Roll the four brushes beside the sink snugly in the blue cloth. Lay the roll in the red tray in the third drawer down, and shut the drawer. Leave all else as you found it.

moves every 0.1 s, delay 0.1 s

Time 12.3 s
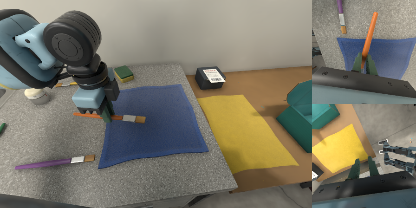C547 R586567285500600500488500401024e636547237 L462580310500600500509500600014e388542298 E507547

L514501517500497500500
L529503536500494500500
L535504544500493500500
L534504543501493500500
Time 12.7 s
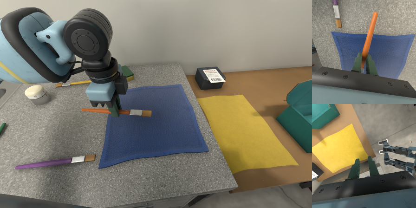C547 R586567285500600500488500401024e636547237 L470581320500600499504501600014e399542304 E507547

L532504540501493500500
L530507538501493500500e537498511
L527517535501493500500e533502508
L524527531501494500500
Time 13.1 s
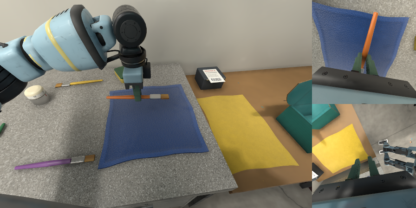C547 R586567285500600500488500401024e636546237 L484584337500600499493501600014e416542309 E507547

L516531521501495500500
L508530511501497499500
L503524504
L501517501
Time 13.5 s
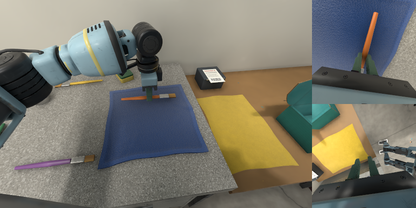C547 R586567285500600500488500401024e636547237 L490596345500600500487500599014e421549310 E507547

L500508500
L500503500500500501510
L500501500500499500507
L500500500
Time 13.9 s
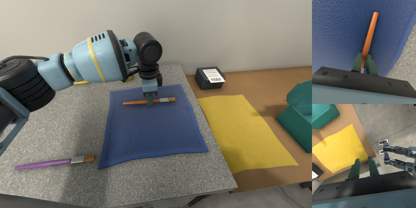C547 R586567285500600500488500401024e636547237 L490600345500600500487500599023e422550310 E507547

L499500500500500500500
hold
hold
L500487500
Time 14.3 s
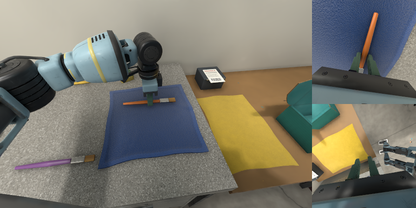C547 R586567285500600500488500401024e636547237 L490600345500600500487500599021e421550310 E507547

L498473501500500500515
L490463504e496479500
L480462508500499500500e488479498
L471470512e483484497
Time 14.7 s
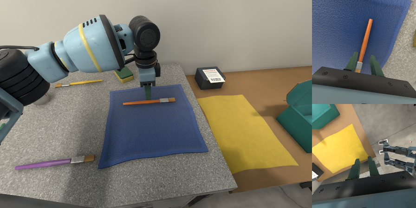C547 R586567285500600500488500401024e636547237 L485586347500600500486500599036e419543309 E507547

L464484514e477492495
L459493516500499500500e476496495
L455497518
L454499519500499500500
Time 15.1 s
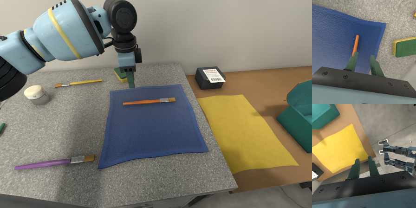C547 R586567285500600500488500401024e636547237 L468581353500600500485500599036e408540307 E507547

L453500519
L453499519500499501500
L453499518
L454499518500499500500e484496493
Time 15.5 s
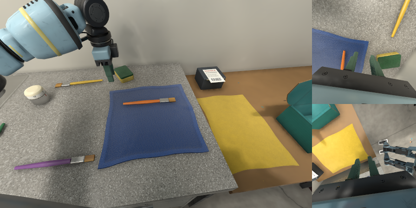C547 R586567285500600500488500401024e636547237 L448580361500600500484500599036e399541304 E507547

L453500519
L453499519500499500500
L453500518
L454499519501499501500
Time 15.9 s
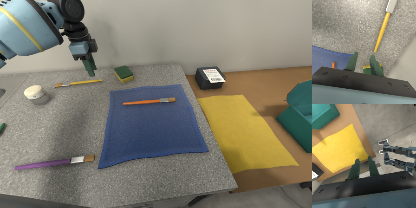C547 R586567285500600500488500401024e636547237 L427580369501600499483501598036e395540302 E507547

L453499519501498501500
L454499519
L457499517
L474499510
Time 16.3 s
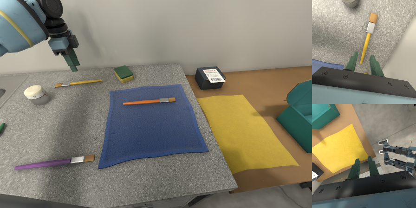C547 R586567285500600500488500401024e637547237 L407580377500600500481501598036e397539302 E507547

L491499504
hold
hold
hold
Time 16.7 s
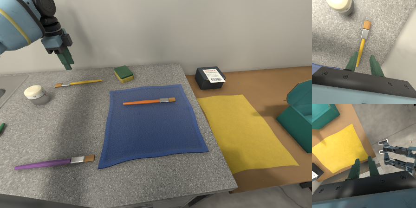C547 R586567285500600500488500401024e636547237 L405580378500600500481500598036e398538303 E507547

hold
L503520497500501500500e491507496
L506539494500502500500
L504543494
